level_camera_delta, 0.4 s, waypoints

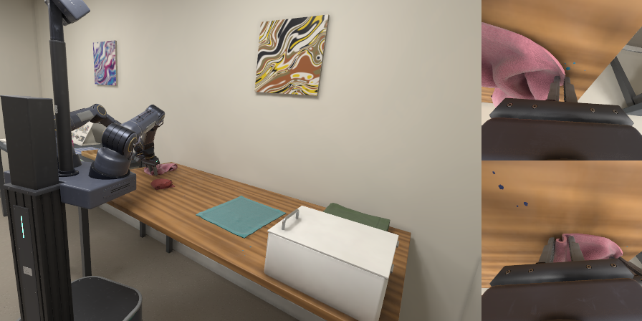R -548 533 1710, 12 95 29, -90 -2 45, 27. L -632 532 1850, 26 89 37, -85 3 52, 8. Base. Camera 550, 2 23 97, 100 -8 0

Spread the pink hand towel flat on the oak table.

R499502501499500500490 L501502499500500501497 B500500500
